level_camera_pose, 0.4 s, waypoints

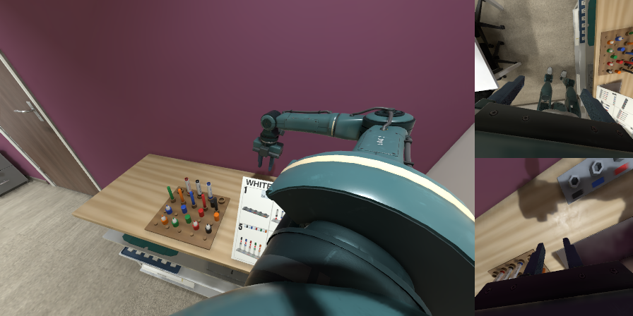R 120 431 533, 0 100 0, 85 0 -52, 36. L -372 181 26, 0 100 0, 61 0 79, 110. Base. Head -52 36. Camera 624, 0 59 81, 100 0 0
R530608383500600500585500448036 L407545257500600500561500579110 B500500500 E500500

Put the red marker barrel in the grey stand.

R493611384499600500586501448035
